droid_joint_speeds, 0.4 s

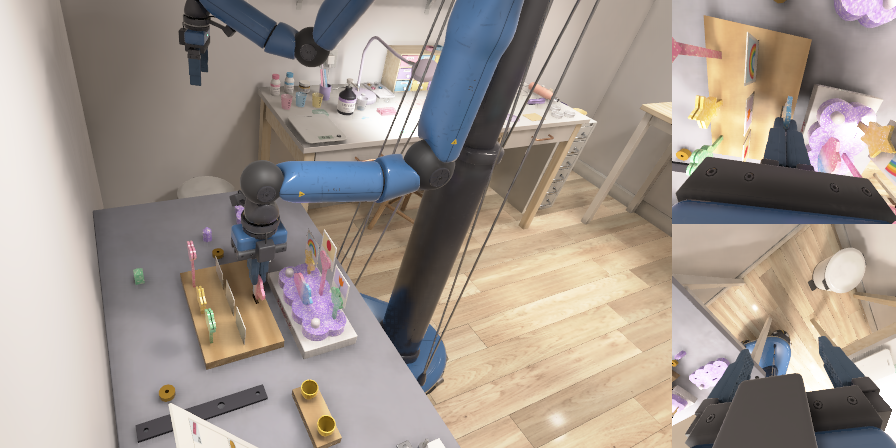R joints 19 24 90 0 -114 -11, 540 -374 249, 0 0 -100, -14 -99 0, 94. L joints 7 -4 97 0 -93 98, 407 258 86, 0 0 -100, -97 -26 0, 5. Torso joints 831. Base. Camera 464 910 742, -23 -76 -61, -97 18 14

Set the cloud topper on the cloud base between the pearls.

[0.00, 0.00, 0.00, 0.00, 0.00, 0.00, 0.00, -0.46, -0.10, 0.35, -0.01, -0.21, 0.43, 1.00, 0.000, 0.000, 0.000, 0.000]
